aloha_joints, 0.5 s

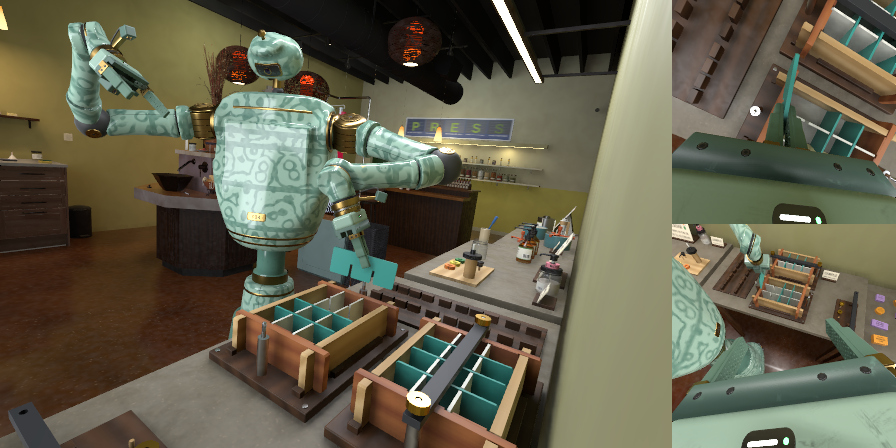R joints 73 58 -37 114 -90 96 -68, 396 -169 1329, 8 78 -62, 98 4 19, 110. L joints 64 66 -84 131 101 -132 14, 329 358 1015, 7 44 -89, 99 -17 0, 4. Torso joints 444. Base. Camera 1113 422 1245, -97 -18 -18, -20 98 10
[1.112, 1.149, -1.470, 2.289, 1.760, -2.306, 0.247, 0.04, 1.266, 1.012, -0.644, 1.993, -1.570, 1.677, -1.182, 1.00, 0.444, 0.000, 0.000, 0.000]

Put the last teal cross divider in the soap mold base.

[1.067, 1.007, -1.422, 2.178, 1.598, -2.218, -0.062, 0.00, 1.266, 1.012, -0.644, 1.994, -1.570, 1.676, -1.181, 1.00, 0.444, 0.000, 0.000, 0.000]
